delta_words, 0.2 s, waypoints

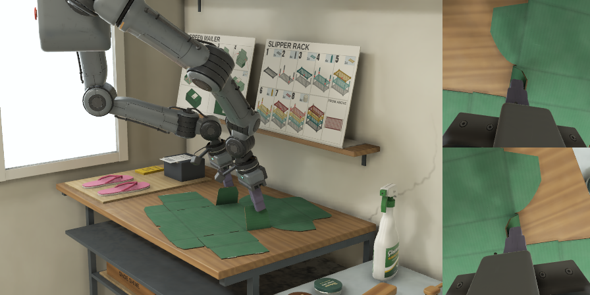R 113 623 1914, 29 95 11, 37 0 -93, 0. L 23 623 2140, 28 95 12, 37 0 -93, 0. Base. Camera 695, 0 23 97, 100 0 0

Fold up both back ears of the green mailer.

R left 12 down 44 away 30 tipaway 7 tipleft 3 L right 10 down 44 near 30 tipnear 7 tipright 3 open 1 B499500500
